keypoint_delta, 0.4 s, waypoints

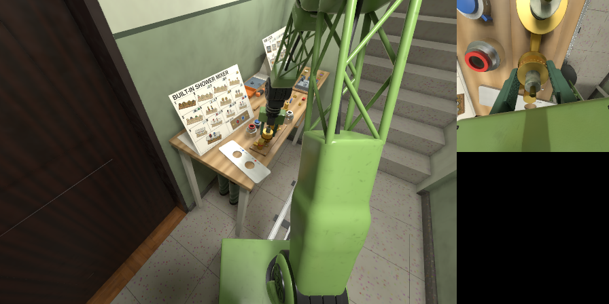R 194 587 627, 0 100 0, 97 0 -25, 49. Camera 641, 0 76 66, 100 0 0

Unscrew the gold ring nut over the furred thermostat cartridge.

R500500499486500504514500496
